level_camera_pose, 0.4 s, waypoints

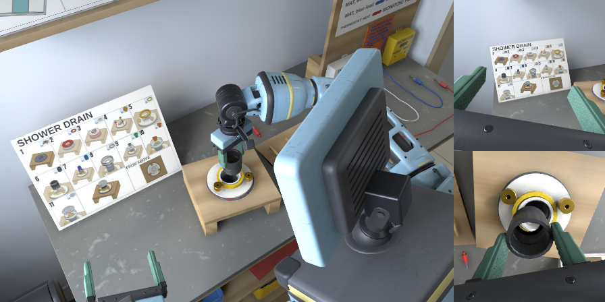R 6 886 739, 1 100 0, -73 1 -69, 57. L -211 730 343, -36 7 93, 90 29 33, 110. Base. Camera 1910, -1 76 65, 100 1 0
R502721435501600500427501431057 L447682336464507593590529533110 B500500500

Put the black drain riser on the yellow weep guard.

R500724433500600500432500427047
